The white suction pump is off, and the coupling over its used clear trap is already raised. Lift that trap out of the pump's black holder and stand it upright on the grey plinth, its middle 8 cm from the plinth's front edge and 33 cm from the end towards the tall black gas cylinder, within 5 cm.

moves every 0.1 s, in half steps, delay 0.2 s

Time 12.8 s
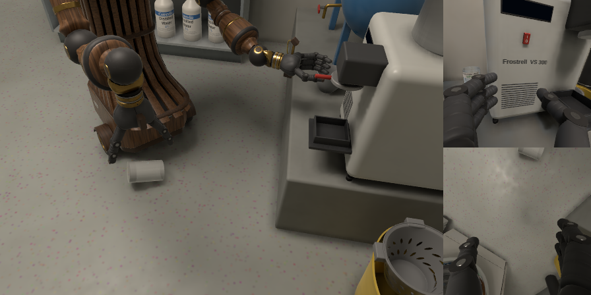C545 R447654408500600500582500557126t500425645i523574647m500574647r477574647e401624475 L586662509591500458458500409065t500542645i523459646m500459646r477459647e483634598

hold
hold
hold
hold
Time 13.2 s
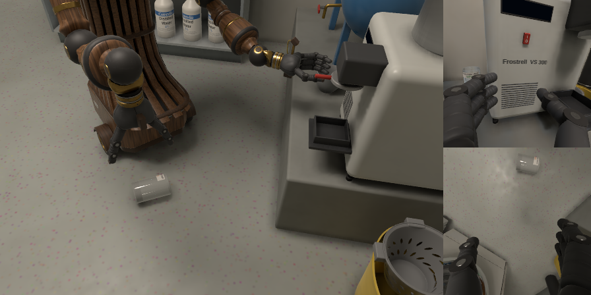C545 R447654408500600500582500557126t500425645i523574647m500574647r477574647e401624475 L586662509591500458458500409065t500542645i523459646m500459646r477459647e483634598

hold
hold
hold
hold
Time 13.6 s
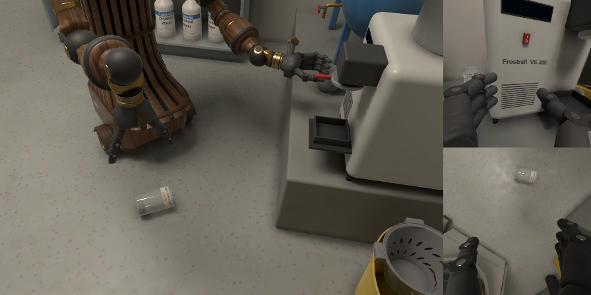C545 R447654408500600500582500557126t500425645i523574647m500574647r477574647e401624475 L586662509591500458458500409065t500542645i523459646m500459646r477459647e483634598

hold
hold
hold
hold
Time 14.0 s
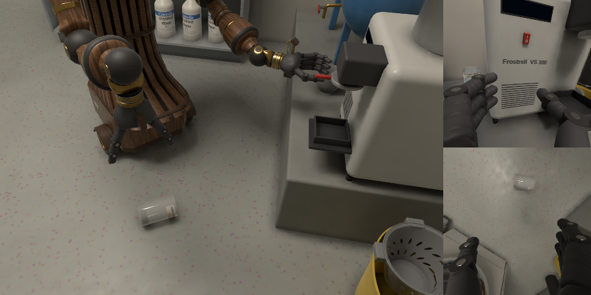C545 R447654408500600500582500557126t500425645i523574647m500574647r477574647e401624475 L586662509591500458458500409065t500542645i523459646m500459646r477459647e483634598

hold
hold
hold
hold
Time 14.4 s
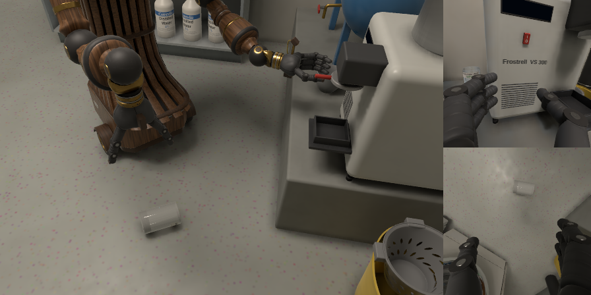C545 R447654408500600500582500557126t500425645i523574647m500574647r477574647e401624475 L586662509591500458458500409065t500542645i523459646m500459646r477459647e483634598

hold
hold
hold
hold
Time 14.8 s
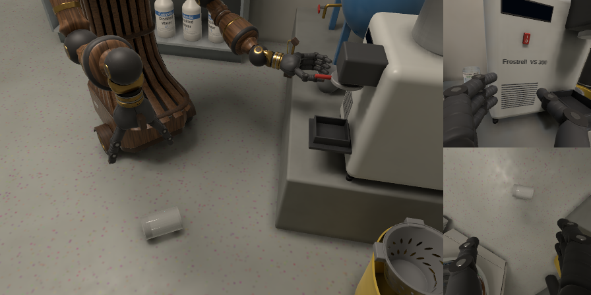C545 R447654408500600500582500557126t500425645i523574647m500574647r477574647e401624475 L586662509591500458458500409065t500542645i523459646m500459646r477459647e483634598

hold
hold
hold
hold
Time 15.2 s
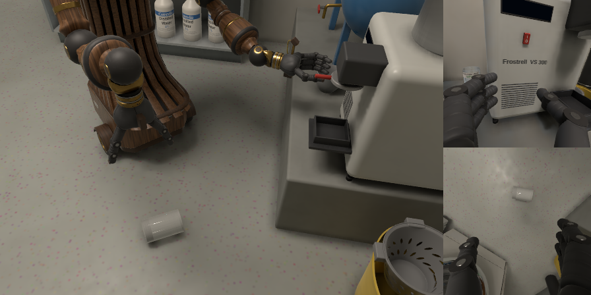C545 R447654408500600500582500557126t500425645i523574647m500574647r477574647e401624475 L586662509591500458458500409065t500542645i523459646m500459646r477459647e483634598

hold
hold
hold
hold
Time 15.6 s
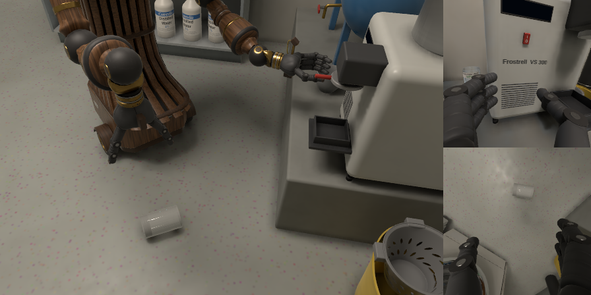C545 R447654408500600500582500557126t500425645i523574647m500574647r477574647e401624475 L586662509591500458458500409065t500542645i523459646m500459646r477459647e483634598

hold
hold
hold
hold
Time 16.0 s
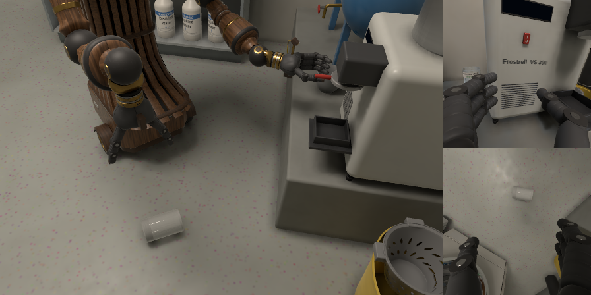C545 R447654408500600500582500557126t500425645i523574647m500574647r477574647e401624475 L586662509591500458458500409065t500542645i523459646m500459646r477459647e483634598

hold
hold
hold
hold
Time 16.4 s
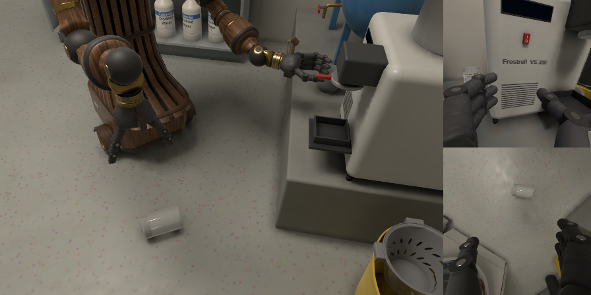C545 R447654408500600500582500557126t500425645i523574647m500574647r477574647e401624475 L586662509591500458458500409065t500542645i523459646m500459646r477459647e483634598

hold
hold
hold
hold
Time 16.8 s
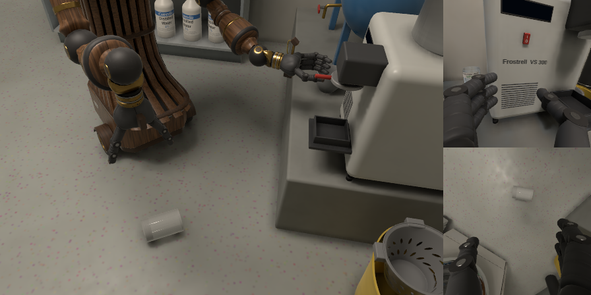C545 R447654408500600500582500557126t500425645i523574647m500574647r477574647e401624475 L586662509591500458458500409065t500542645i523459646m500459646r477459647e483634598

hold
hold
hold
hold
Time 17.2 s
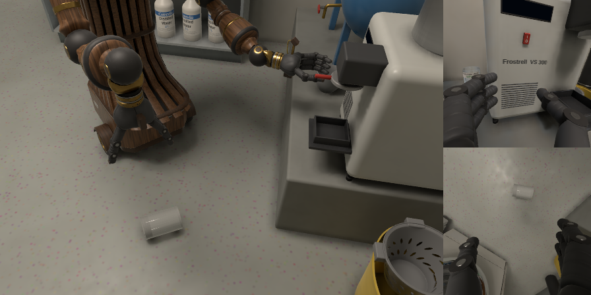C545 R447654408500600500582500557126t500425645i523574647m500574647r477574647e401624475 L586662509591500458458500409065t500542645i523459646m500459646r477459647e483634598

R499506504500494500500 L482494494502508501500t500505500i500495500m500495500r500495500
R498516509500486500500 L462490487505518504500t500513500i500487500m500486500r500487500
R497528513500478500500 L444488481506526505500t500521500i500480500m500479500r500479500
R499536517500472500500 L433484475508534506500t500527500i500477501m500475500r500477500
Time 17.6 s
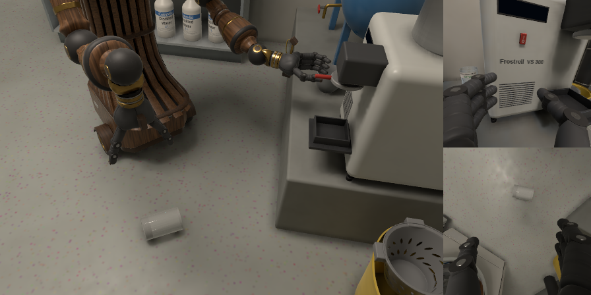C545 R447657410500600500577500563126t500425645i523574647m500574647r477574647e400624476 L580660506587503450450501413080t500549645i523451647m500451647r477451647e482633601

R498540519500468500500 L430484473508536506500t500524499i500482501m500483501r500483500
R497542520500466500500 L433484472506538505500t500515499r500490500
R495544522500464500500 L434484474506538502500t500508499i500493499m500494499r500492499
R497546523500464500500 L434484474506538502500t500503499m500496499
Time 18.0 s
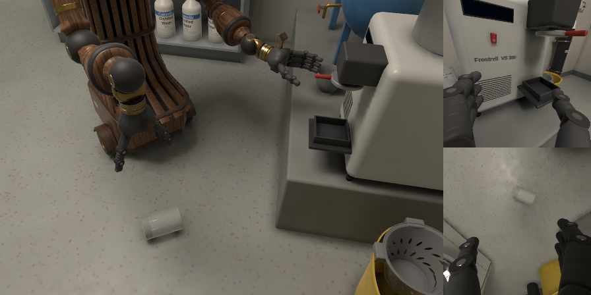C545 R447665413500600500562500579126t500425645i523574647m500574647r477574647e399627481 L566658501572509431431503428125t500573645i523430648m500430647r477431647e477631609

R498544522498464499500 L434484474503540502500t500501500
R497544520498466499500 L434482474503540502500
R497544520500466500500 L437484473503538502500
R497544520500464500500 L437484473500538503500
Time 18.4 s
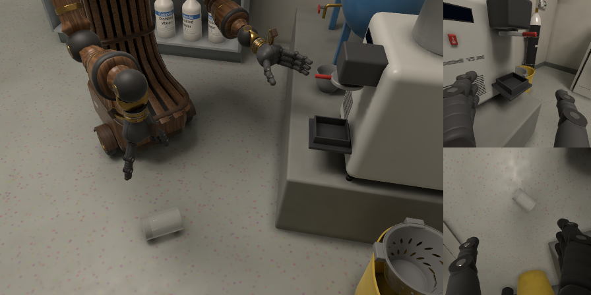C545 R446675418500600500538500593126t500425645i523574647m500574647r477574647e397630487 L551655494549513414413504451126t500576645i523427647m500426647r477426646e477629615

R495544522500464500500 L435484472499540504500
R498542522500466500500 L435482472499540504500
R498544522500466500500 L437484470499540502500
R498544522500464500500 L437486470496538502500
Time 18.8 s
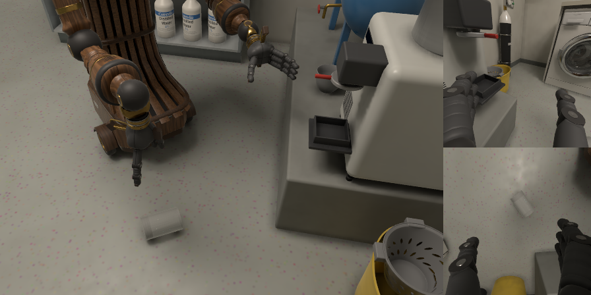C545 R445685423500600500511500599126t500425645i523574647m500574647r477574647e395631492 L536651488522514404403501478126t500576645i523426647m500426647r477426646e479628616

R497544523500464500500 L435486472495538503500
R497542520498466499500 L434486471495540503500
R497542520498466499500 L435486469493538502500
R497540520500468500500 L435486469492538501500
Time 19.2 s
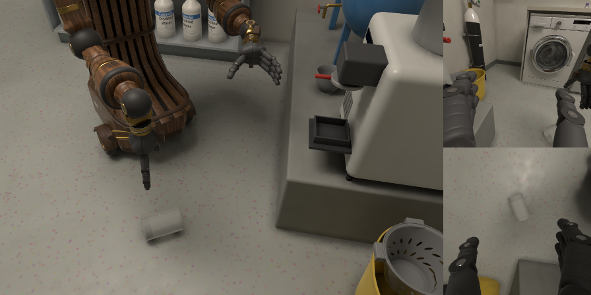C545 R445695427500600500484500599126t500425645i523574647m500574647r477574647e394633497 L520648481494511401400499506126t500576645i523426647m500426647r477426646e479630611

R499530514500476500500 L437486470490538503500
R500522510500484500500 L443488473490536503500
R498510506500492500500 L455492477490528503500
R499502502 L467494484493520502500
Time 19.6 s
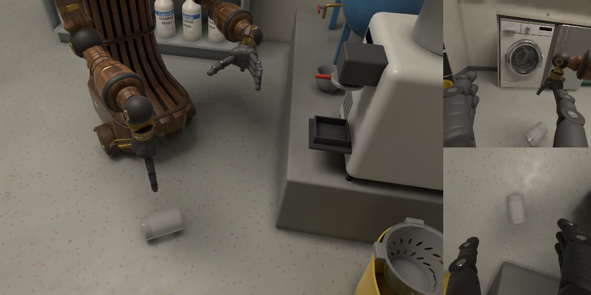C545 R445702431500600500465500594126t500425645i523574647m500574647r477574647e394633499 L506645475467503406406500533126t500576645i523426647m500426647r477426646e478634601

L482496491497512500500
R500498500500500500500
hold
hold
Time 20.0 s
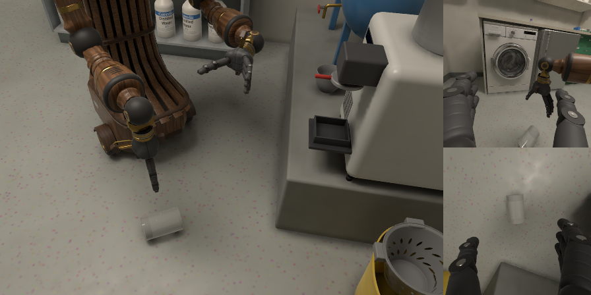C545 R444703431500600500464500593126t500425645i523574647m500574647r477574647e394633499 L501644473458500409409500542126t500576645i523426647m500426647r477426646e477635596

hold
hold
hold
R500502500 L500500500
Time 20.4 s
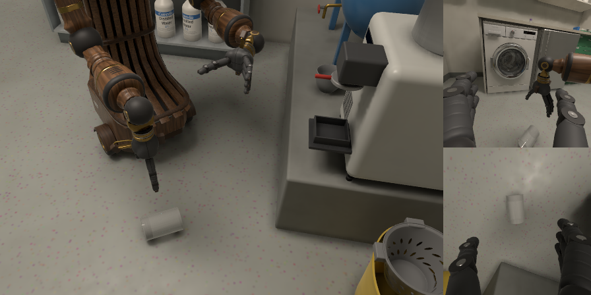C545 R444703431500600500464500593126t500425645i523574647m500574647r477574647e394633499 L501644473458500409409500542126t500576645i523426647m500426647r477426646e478635596

R500510500e500510500 L500508500e499510502
R500520500e500522500 L499520502e499522502
R500532500e500534500 L500532500e499534502
R500540500e500540500 L500540500e500540500
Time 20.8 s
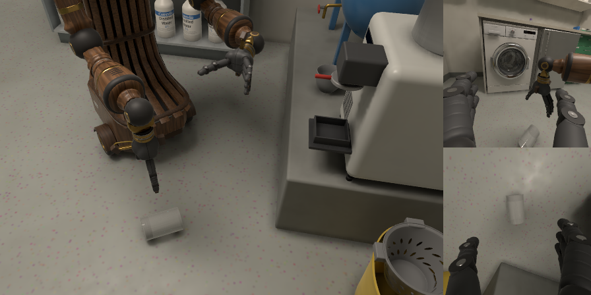C545 R444705431500600500464500593126t500425645i523574647m500574647r477574647e394635499 L501647473458500409409500542126t500576645i523426647m500426647r477426646e478637596

R500550500e500542500 L500550500e498542499
R500552500e500540500 L500552500e498542499
R500544500e500540500 L500544500e498540499
R500538500e500540500 L500540500e500540500
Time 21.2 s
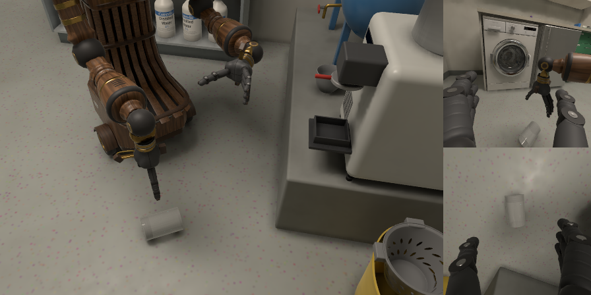C545 R444716431500600500464500593126t500425645i523574647m500574647r477574647e394644499 L501658473458500409409500542126t500576645i523426647m500426647r477426646e477646596

R500536500e499540502 L500536500e499540502
R500538500e499540502 L500536500e499540502
R500540500e500540500 L499540502e499540502
R500540500e500540500 L499542502e500540500
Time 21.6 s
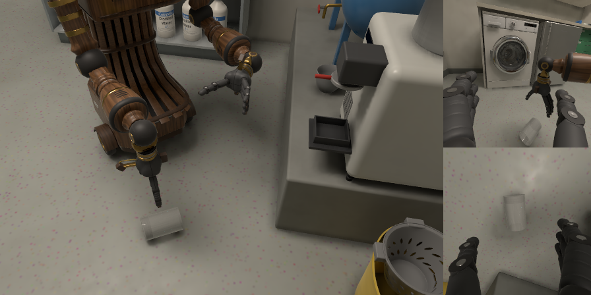C545 R444725431500600500464500593126t500425645i523574647m500574647r477574647e394653499 L501666473458500409409500542126t500576645i523426647m500426647r477426646e477655596

R500538500e500540500 L500540500e500540500
R500538500e500540500 L500538500e500540500
R500538500e499540502 L500538500e500540500
R500538500e500540500 L500538500e500540500
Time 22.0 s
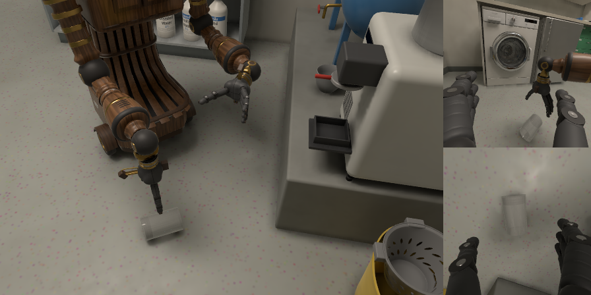C545 R444734431500600500464500593126t500425645i523574647m500574647r477574647e394662499 L501676473458500409409500542126t500576645i523426647m500426647r477426646e477664596

R500538500e500540500 L500538500e500540500
R500538500e500540500 L500538500e500540500
R500538500e499540502 L500538500e500540500
R500532500e500540503 L500532500e502540501
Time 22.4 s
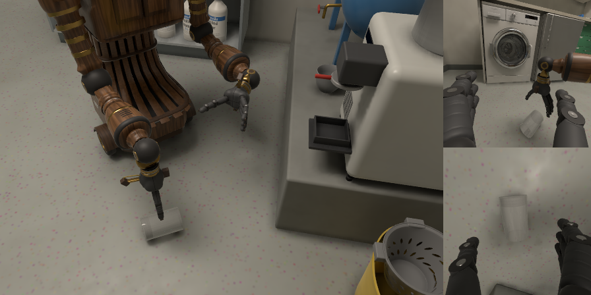C545 R444744431500600500464500593126t500425645i523574647m500574647r477574647e394671499 L501685473458500409409500542126t500576645i523426647m500426647r477426646e477673596

R500520500e500534503 L500520500e500534503
R500508500e500518503 L500508500e500518503
hold
hold
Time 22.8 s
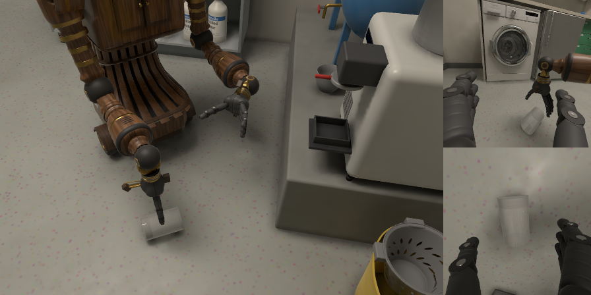C545 R444747431500600500464500593126t500425645i523574647m500574647r477574647e394678499 L501689473458500409409500542126t500576645i523426647m500426647r477426646e478680596

hold
hold
R496516499
R492532497
R488552493
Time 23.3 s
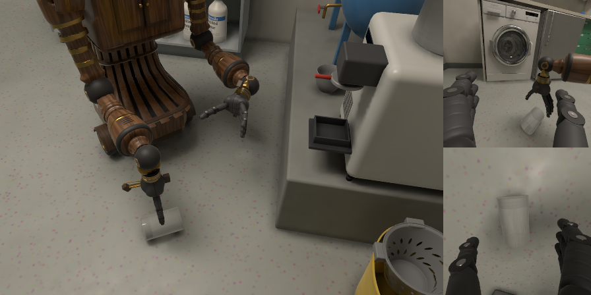C545 R444750431500600500464500593126t500425645i523574647m500574647r477574647e393678499 L501689473458500409409500542126t500576645i523426647m500426647r477426646e478680596

R483566489
R483570489
R486568492
R487562494
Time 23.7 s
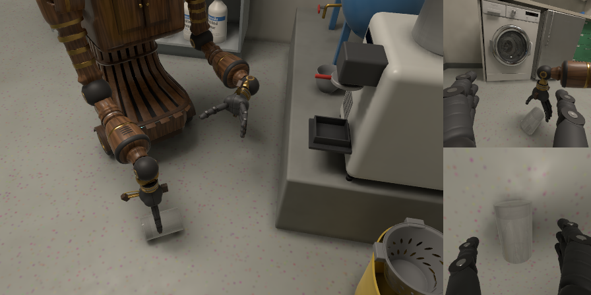C545 R441764429500600500464500593126t500425645i523574647m500574647r477574647e393678494 L501689473458500409409500542126t500576645i523426647m500426647r477426646e478680596

R491552495
R497540498
R500528500
R499516502
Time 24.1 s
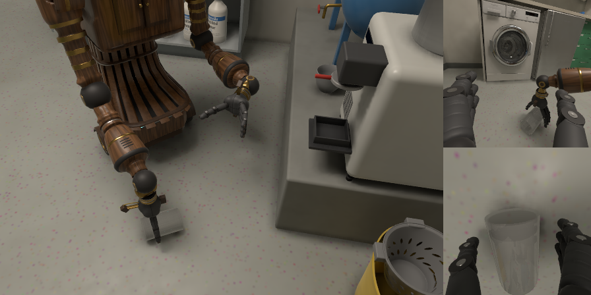C545 R439775428500600500464500593126t500425645i523574647m500574647r477574647e394676489 L501689473458500409409500542126t500576645i523426647m500426647r477426646e478680596

R500504500
hold
hold
Rt500504500i500496500m500496500r500496500
Rt500512500i500488500m500488500r500488500
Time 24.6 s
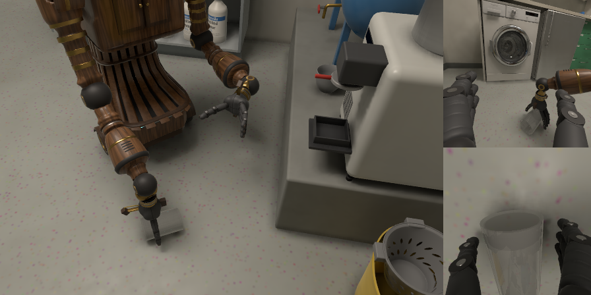C545 R439777428500600500464500593126t500425645i523573647m500573647r477573647e395675488 L501689473458500409409500542126t500576645i523426647m500426647r477426646e478680596

hold
Rt500510499i500489499m500489499r500489499
Rt500507499i500489499m500489499r500489499
Rt500506500i500489500m500489500r500489500
Rt500506500i500488500m500488500r500488500
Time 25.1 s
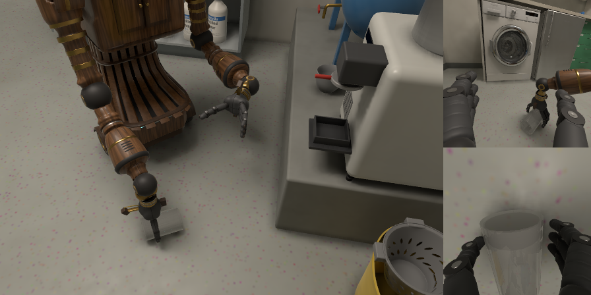C545 R439777428500600500464500593102t500438645i523557647m500557647r477557647e395675488 L501689473458500409409500542126t500576645i523426647m500426647r477426646e478680596

Rt500507500i500487500m500487500r500487500
Rt500508500i500495500m500495500r500495500
Ri500495500m500495500r500495500
Rt500505500i500497500m500497500
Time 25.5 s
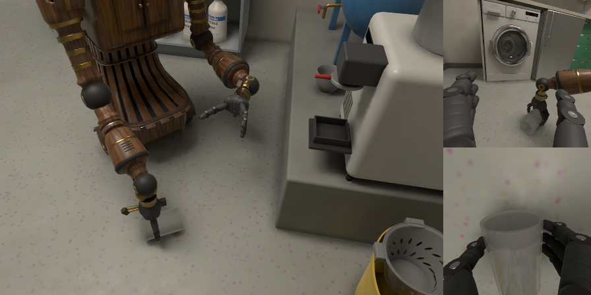C545 R439777428500600500464500593084t500444645i523546646m500546646r477546646e395675488 L501689473458500409409500542126t500576645i523426647m500426647r477426646e478680596

Rt500518501i500489500m500489500r500489500
Rt500532498i500483499m500483499r500483499
Rt500536496i500482498m500482498r500481498
R500496500t500540494i500478497m500478497r500478497
R500482500r500477497
R501466498m500477497
